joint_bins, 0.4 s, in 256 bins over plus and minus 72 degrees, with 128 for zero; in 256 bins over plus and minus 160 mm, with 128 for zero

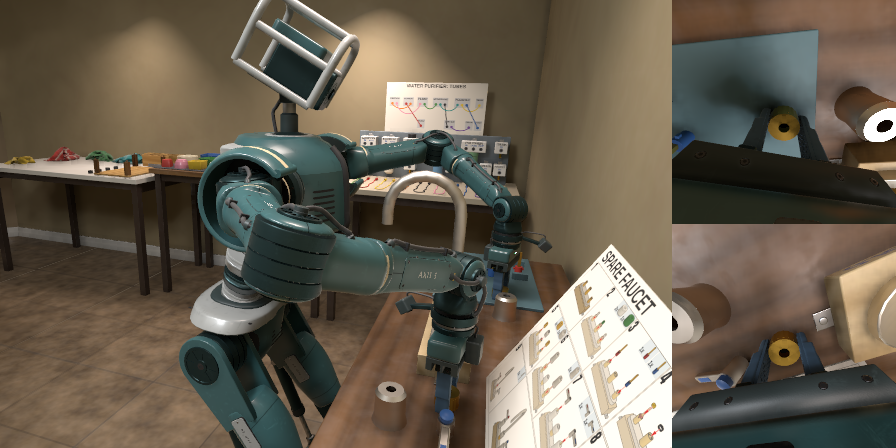R joints 95 57 -110 116 85 -75 -111, 401 -245 13, 0 0 -100, 17 98 0, 36. L joints 104 39 -122 93 100 -67 31, 495 217 20, 1 0 -100, -31 -95 0, 38. Torso joints 358. Base. Camera 413 -899 458, -28 92 -26, 95 30 3

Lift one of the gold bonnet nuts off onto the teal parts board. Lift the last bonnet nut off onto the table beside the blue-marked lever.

128 128 128 128 128 128 128 111 128 128 128 128 128 128 128 112 128 128 128 128
